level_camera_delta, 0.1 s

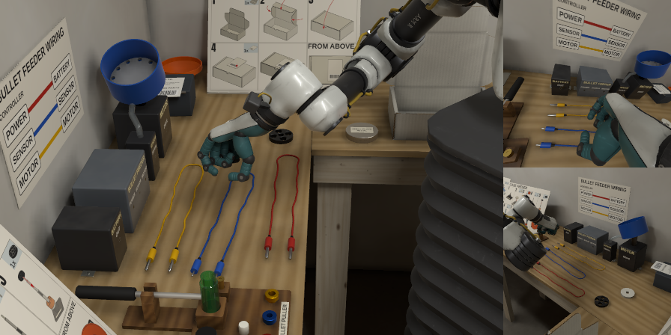R -77 660 1010, -18 94 -29, -85 0 53, 12, tips 17 28 106, 17 66 107, 6 43 74, -10 40 66, -21 39 60. Base. Camera 809, -2 53 85, 100 4 0

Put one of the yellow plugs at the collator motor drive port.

R467523498500490500501t500500500i499501500m500500500r500500500l500501500 B500500500
